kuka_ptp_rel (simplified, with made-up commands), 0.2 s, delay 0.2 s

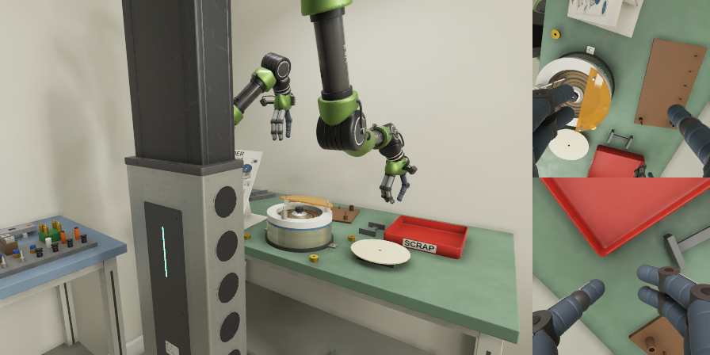R joints 1 13 77 -21 -55 -146, 607 -267 101, 0 0 -100, -88 48 0, 30, tips 0 -24 146, 12 23 147, -12 23 147. L joints -33 -2 136 -28 -102 -149, 400 78 328, 0 1 -100, 98 22 0, 88, tips 0 53 146, 12 -52 147, -12 -52 147. Torso joints 826. Base. Camera -558 -541 409, 79 57 -20, 59 -81 -1

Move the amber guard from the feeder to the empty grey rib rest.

R: GRIP(30.5)
L: PTP_REL {A1 -4.81, A2 0.09, A3 -4.86, A4 -0.01, A5 4.20, A6 2.79}
L: GRIP(88.5)
